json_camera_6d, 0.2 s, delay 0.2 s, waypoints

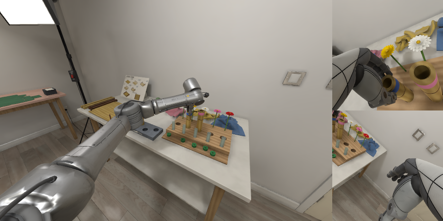R 483 82 162, 0 89 45, 36 -42 83, 104, tips 9 -10 133, 25 112 135, 7 113 135, -11 113 131. L 162 11 768, 0 89 45, -11 45 -89, 35, tips 14 -25 134, 25 -76 135, 7 -76 135, -11 -43 71. Base. Head 21 27. Camera 519, 0 -89 -45
{"right": {"position": [0.483, 0.082, 0.162], "rotation": [-0.935, -0.160, 0.317, 0.356, -0.422, 0.834], "gripper": 0.104, "thumb": [0.009, -0.010, 0.133], "index": [0.025, 0.112, 0.135], "middle": [0.007, 0.113, 0.135], "ring": [-0.011, 0.113, 0.131]}, "left": {"position": [0.162, 0.011, 0.768], "rotation": [0.994, 0.049, -0.101, -0.112, 0.446, -0.888], "gripper": 0.035, "thumb": [0.014, -0.025, 0.134], "index": [0.025, -0.076, 0.135], "middle": [0.007, -0.076, 0.135], "ring": [-0.011, -0.043, 0.071]}, "base": [0.000, 0.000, 0.000], "head": [0.364, 0.466]}

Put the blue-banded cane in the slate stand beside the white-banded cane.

{"right": {"position": [0.484, 0.083, 0.161], "rotation": [-0.935, -0.159, 0.317, 0.355, -0.423, 0.834], "gripper": 0.104, "thumb": [0.009, -0.010, 0.133], "index": [0.025, 0.112, 0.135], "middle": [0.007, 0.113, 0.135], "ring": [-0.011, 0.113, 0.131]}, "left": {"position": [0.162, 0.012, 0.768], "rotation": [0.995, 0.043, -0.094, -0.103, 0.446, -0.889], "gripper": 0.017, "thumb": [0.015, -0.036, 0.132], "index": [0.025, -0.069, 0.135], "middle": [0.007, -0.069, 0.134], "ring": [-0.011, -0.044, 0.069]}, "base": [0.000, 0.000, 0.000], "head": [0.364, 0.467]}
